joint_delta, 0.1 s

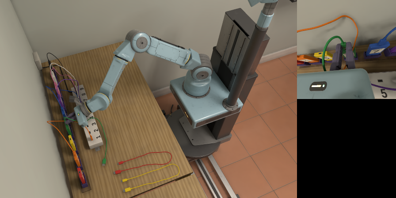R joints 18 52 37 91 36 -41 144, 808 47 149, 95 1 -32, 0 -100 -1, 11. Torso joints 456. Base. Camera 727 872 1303, -23 -55 -80, -93 38 0

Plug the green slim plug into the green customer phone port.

R501506502501496494504489 B500500500
